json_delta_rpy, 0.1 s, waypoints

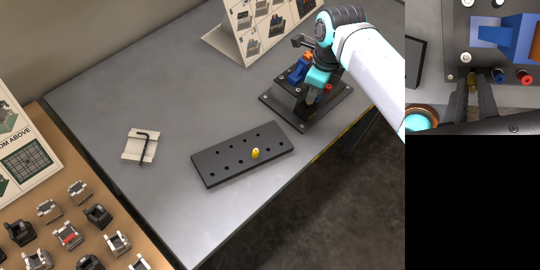R 546 -449 88, 0 0 -100, 7 -100 0, 14. Camera 428 200 823, 32 -44 -84, -81 -59 0

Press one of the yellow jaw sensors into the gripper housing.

{"arm": {"position": {"x": 0.1, "y": -0.4, "z": -1.8}, "rotation": {"roll": -0.2, "pitch": 0.1, "yaw": -0.6}, "grip": 0.00}}
